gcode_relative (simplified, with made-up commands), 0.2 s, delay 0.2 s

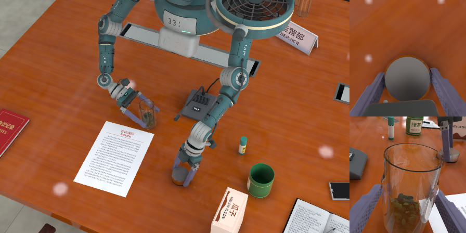R 293 -60 52, 16 92 -36, 99 -17 1, 80. L 471 149 18, 29 -21 -93, -56 -83 1, 68. Camera 1290 511 1510, -56 -26 -79, -40 91 -1

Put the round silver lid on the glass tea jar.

T2 G91 G1 X0.0 Y0.0 Z2.5 A0.0 B0.0 C0.0 S56.4
